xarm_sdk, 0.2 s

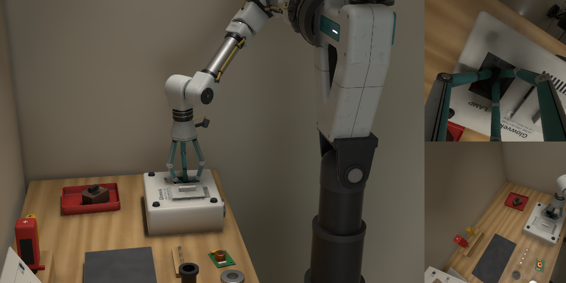R 300 -496 75, -3 0 -100, 1 100 0, 14, tips 0 -13 199, 12 7 199, -11 8 199. Base. Camera 479 1211 888, -14 -92 -37, -99 15 0
arm.set_servo_cartesian([299.6, -496.4, 74.8, 179.8, -1.8, 179.4])
arm.set_gripper_position(67)
arm.move_thumb(0.0, -12.6, 199.2)
arm.move_index(11.8, 7.3, 199.5)
arm.move_middle(-10.9, 7.7, 198.6)
base.move(0.0, 0.0, 0.0)

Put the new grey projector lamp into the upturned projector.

arm.set_servo_cartesian([299.7, -496.2, 74.3, 179.8, -1.7, 179.4])
arm.set_gripper_position(205)
arm.move_thumb(0.0, -24.4, 199.1)
arm.move_index(26.6, 15.4, 199.4)
arm.move_middle(-26.2, 16.9, 198.0)
base.move(-0.1, 0.1, 0.0)
